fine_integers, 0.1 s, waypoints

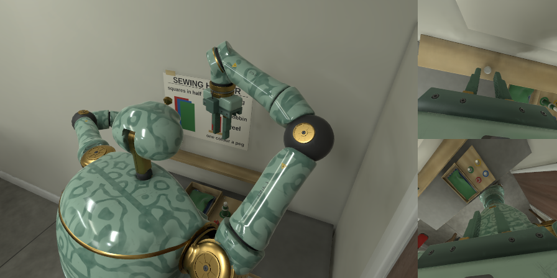R 315 -18 1354, 0 0 -100, -13 -99 0, 30. L 468 441 1007, 32 11 -94, 31 -95 -1, 30. Base. Camera -196 -446 1749, 62 58 -53, 68 -73 1
31549,-1821,135377,31344,-2082,19,3021,46847,44119,100685,-29995,-4677,-5168,2972,0,0,0

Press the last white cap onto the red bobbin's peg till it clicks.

31604,-1902,135336,31331,-2331,81,3021,46854,44108,100698,-29990,-4677,-5176,2972,5,-9,-1
